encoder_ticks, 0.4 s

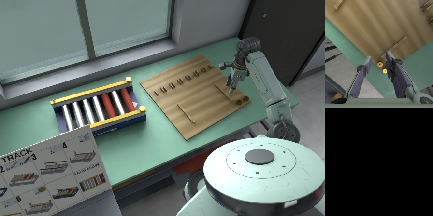R joints 105 109 -75 80 -72 107 -60, 484 -476 126, 1 0 -100, 65 -76 0, 36. Torso joints 605. Base. Camera 132 344 1083, 40 -42 -81, -67 -74 5
3241,3293,1200,2961,1227,3271,1369,36,605,0,0,2048

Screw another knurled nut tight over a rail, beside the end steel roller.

3297,3258,1175,2953,1186,3245,1160,36,605,0,0,2048
